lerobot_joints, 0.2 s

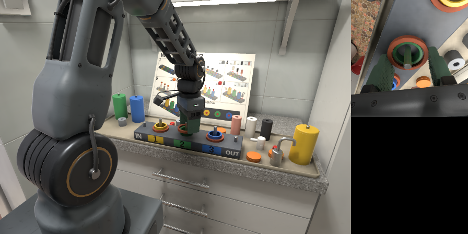R joints 12 16 116 0 47 -143, 446 -84 68, 0 0 -100, 76 65 0, 56. Torso joints 404. Camera -133 -261 364, 85 33 -40, 36 -93 -2
{"j1.pos": 12.4, "j2.pos": 16.4, "j3.pos": 116.4, "j4.pos": 0.0, "j5.pos": 47.1, "j6.pos": -142.6, "grip.pos": 60, "t1.pos": 403.8}

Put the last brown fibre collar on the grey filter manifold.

{"j1.pos": 12.4, "j2.pos": 17.3, "j3.pos": 116.9, "j4.pos": 0.0, "j5.pos": 45.7, "j6.pos": -142.6, "grip.pos": 57, "t1.pos": 403.8}
